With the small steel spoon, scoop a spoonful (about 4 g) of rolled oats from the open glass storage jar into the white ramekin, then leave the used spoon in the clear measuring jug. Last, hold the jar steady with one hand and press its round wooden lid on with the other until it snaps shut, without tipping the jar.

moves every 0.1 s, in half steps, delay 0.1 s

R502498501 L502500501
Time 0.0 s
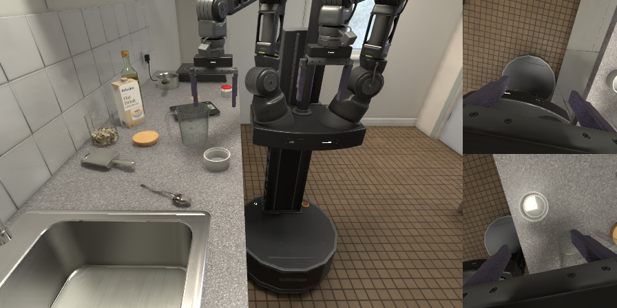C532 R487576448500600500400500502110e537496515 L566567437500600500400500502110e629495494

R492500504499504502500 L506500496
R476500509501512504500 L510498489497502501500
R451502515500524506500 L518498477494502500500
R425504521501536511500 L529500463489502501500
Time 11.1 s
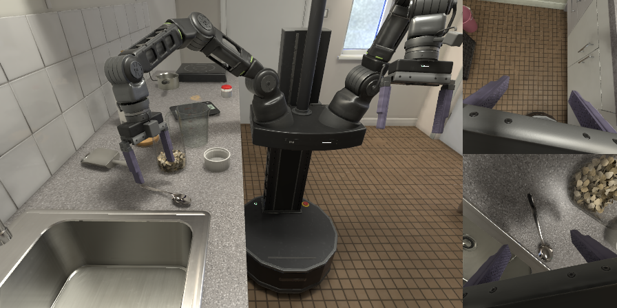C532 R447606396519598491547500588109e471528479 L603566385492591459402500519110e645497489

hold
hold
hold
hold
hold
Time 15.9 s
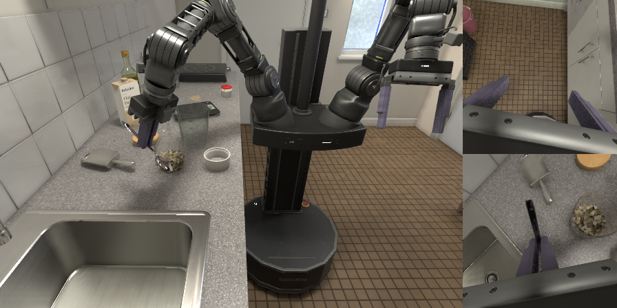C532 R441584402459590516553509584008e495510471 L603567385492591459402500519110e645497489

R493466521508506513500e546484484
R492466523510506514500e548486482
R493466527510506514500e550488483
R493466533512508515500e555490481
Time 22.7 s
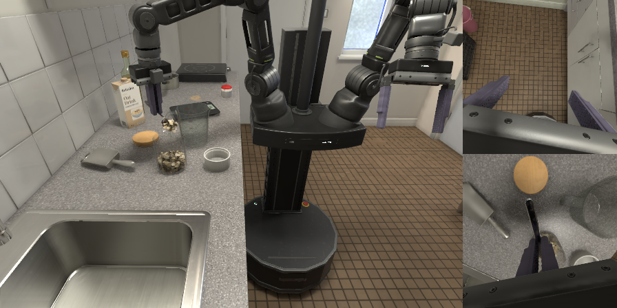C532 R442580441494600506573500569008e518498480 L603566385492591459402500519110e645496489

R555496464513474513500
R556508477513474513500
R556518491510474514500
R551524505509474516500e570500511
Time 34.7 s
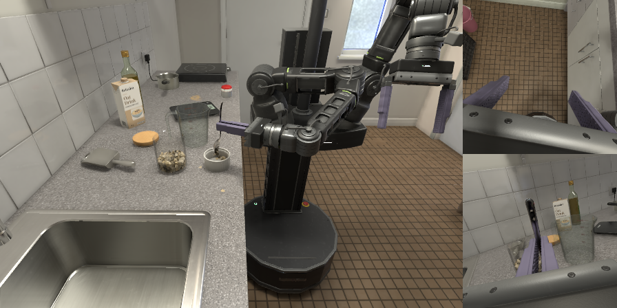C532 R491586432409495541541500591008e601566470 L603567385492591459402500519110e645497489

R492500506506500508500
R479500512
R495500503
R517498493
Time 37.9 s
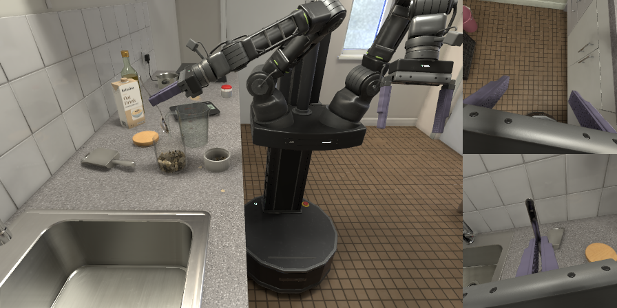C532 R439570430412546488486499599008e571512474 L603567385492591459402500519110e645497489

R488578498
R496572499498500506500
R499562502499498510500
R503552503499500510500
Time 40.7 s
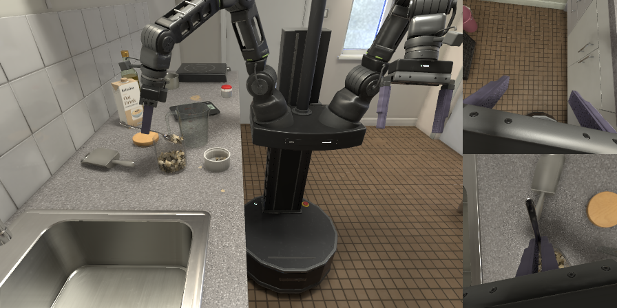C532 R433587429473596496485500599008e505499494 L603566385492591459402500519110e645497489

R494442500
R495452503
R497468503
R499482502
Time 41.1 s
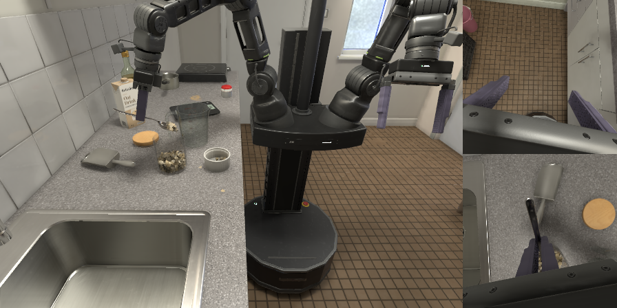C532 R431578429473596496485500599008e507499493 L603567385492591459402500519110e645497489

hold
hold
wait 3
R504498501
hold
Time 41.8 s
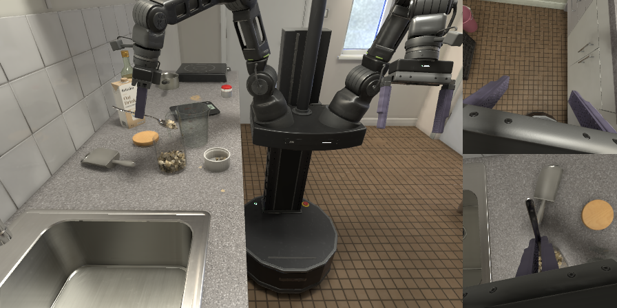C532 R431577429473596496485500599008e507498493 L603566385492591459402500519110e645497489

hold
hold
R508492496499504502500
R514488490501508504500e499500502
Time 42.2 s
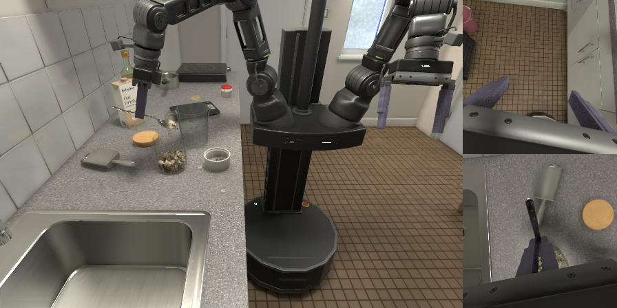C532 R432577428473596496486500599008e507498493 L603566385492591459402500519110e645497489

R527486482500512506500e504498501
R537486477499518508500
R551496481499522508500
R559508493501524509500
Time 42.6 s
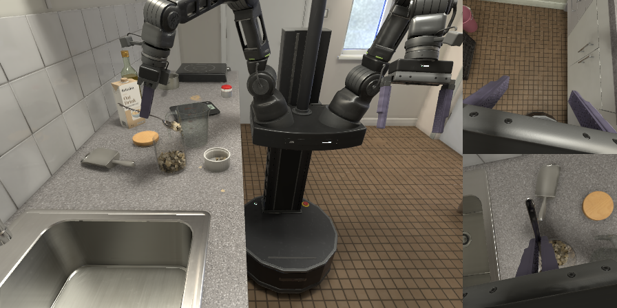C532 R441575423466594501501500600008e511497492 L603567385492591459402500519110e645497489

R565522507501524511500
R566532524501524511500
R562538542501524509500e580494495
R559540551501524509500e573498502
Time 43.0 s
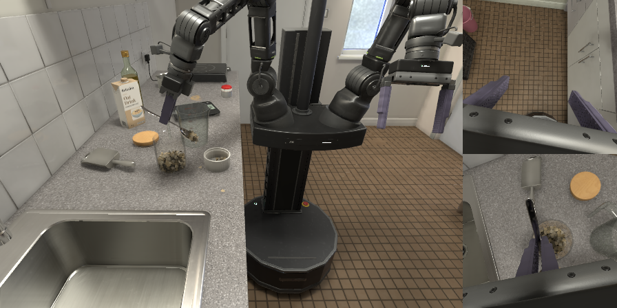C532 R454582428460591507517500598008e527495489 L603567385492591459402500519110e645497489

R555536556502524511500e578502501
R551532555506522515500e580506495
R547524543509516524500e587514485
R541512529512512534500
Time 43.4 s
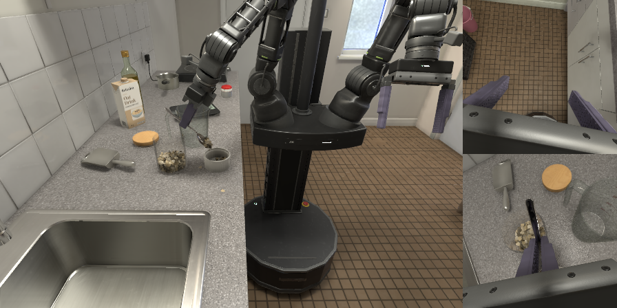C532 R465589439450585517533500595008e546497488 L603566385492591459402500519110e645496489

R539500511515508543500
R539490496519502549500
R542484489521500551500
R545484486520500553500
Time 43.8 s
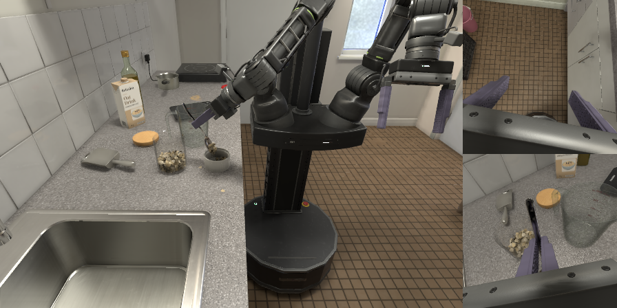C532 R473588439424558529536500593008e572510478 L603567385492591459402500519110e645496489

R547486484520500553500
R548488482520500553500
R546492484519500551500
R541498486517500544500
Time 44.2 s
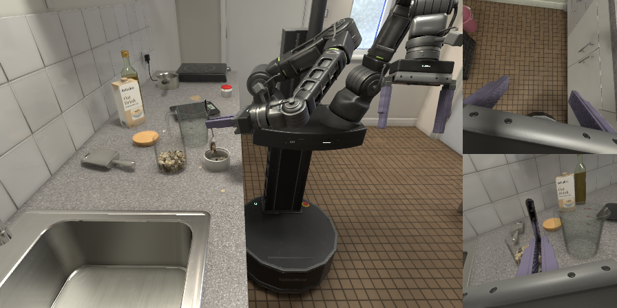C532 R485586434407514535535500594008e591535471 L603567385492591459402500519110e645496489

R528500491513500532500
R514500496508500520500
R492500504
R478500509501502503500
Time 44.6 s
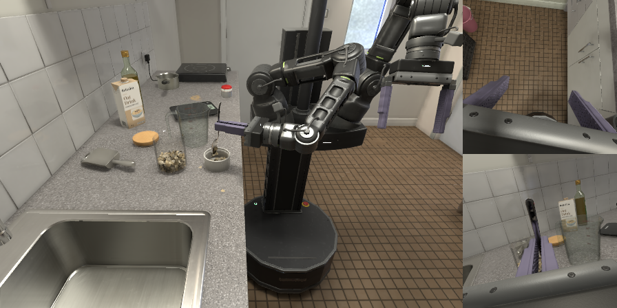C532 R487586433406500535535500594008e596546469 L603567385492591459402500519110e645496489

R494498504e496496494
R518498496
R504498499
R480500508
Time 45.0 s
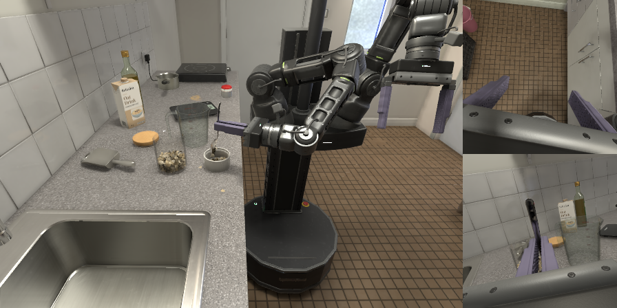C532 R488586433407499536536500593008e595546468 L603567385492591459402500519110e645497489

R487500506
R506498500
R511498498
hold
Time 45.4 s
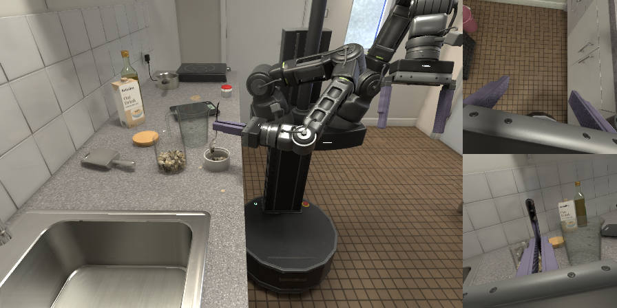C532 R487586433407499536536500593008e595546468 L603567385492591459402500519110e645497489

R499500502
hold
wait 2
R497500501
R495500503
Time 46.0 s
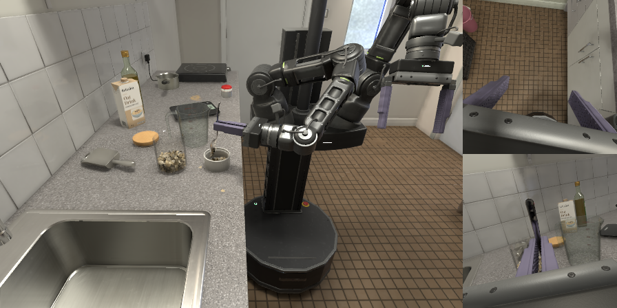C532 R487586433407499536536500593008e595546468 L603567385492591459402500519110e645497489

hold
hold
hold
R496484505499502497500
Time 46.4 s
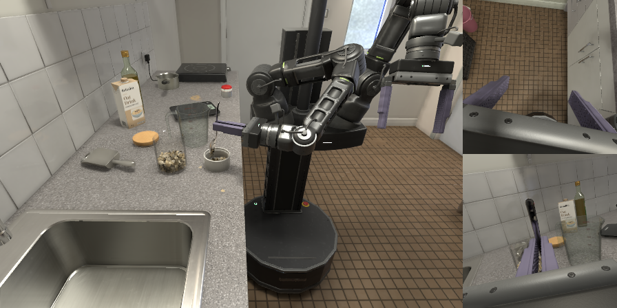C532 R487586433407499536536500593008e595546468 L603567385492591459402500519110e645497489

R490464509497504495500
R483440520495510490500
R475420532492514485500
R463412547491518482500
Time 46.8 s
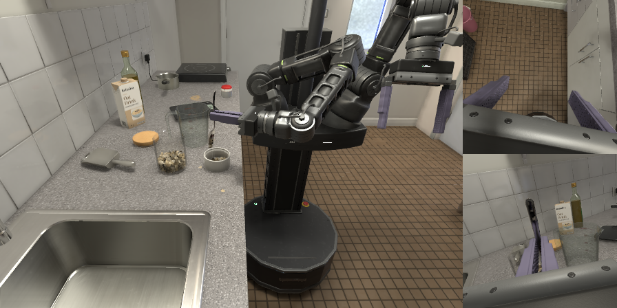C532 R482571438411511544544500590008e591535471 L603567385492591459402500519110e645497489

R454414562489520482500e466436520
R448424580489522482500e472452520
R444436591489522482500e470454521
R443454599487520483500e463452523
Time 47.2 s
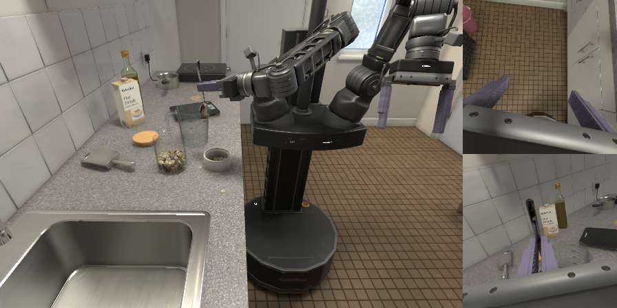C532 R472557453420526554556500583008e583521476 L603567385492591459402500519110e645497489

R442472603487520483500e459452520
R448494598488520485500e460460512
R453518590488518485500
R467544567487512487500
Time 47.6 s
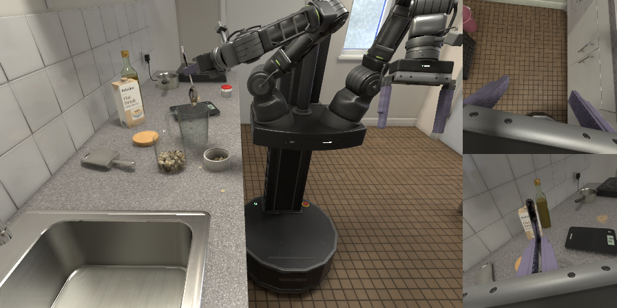C532 R461556474433542562568500573008e574512479 L603567385492591459402500519110e645497489

R480564542489508490500
R492576518491504490500
R501584504489500490500e477488492
R503588499489498490500e475488494
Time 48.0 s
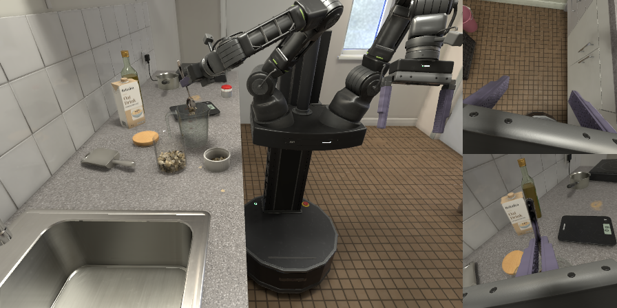C532 R458572480439551561571500571008e569509477 L603567385492591459402500519110e645496489

R503588499489500490500e473490485
R503580499491500490500
R504568499492500491500
R504554499494500494500
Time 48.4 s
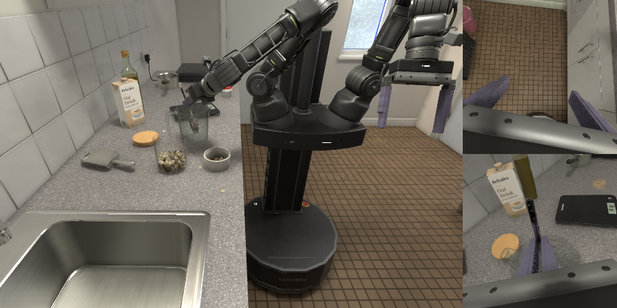C532 R459590479443559557571499571008e564508472 L603566385492591459402500519110e645497489

R503540499495500496500
R503528499
R502522501496498499500
R502514501
